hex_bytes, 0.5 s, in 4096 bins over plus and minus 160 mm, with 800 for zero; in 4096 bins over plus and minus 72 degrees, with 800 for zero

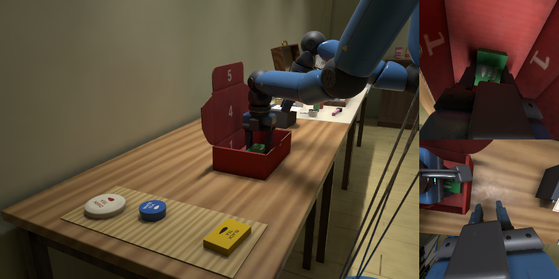R 256 257 1129, -30 94 16, 16 -12 98, 32. L 152 377 1025, 0 100 0, -88 0 47, 54. Base. Camera 396, -1 31 95, 100 2 0

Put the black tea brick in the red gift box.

800800800800800800A8B7FF8047D180080080049B800800800
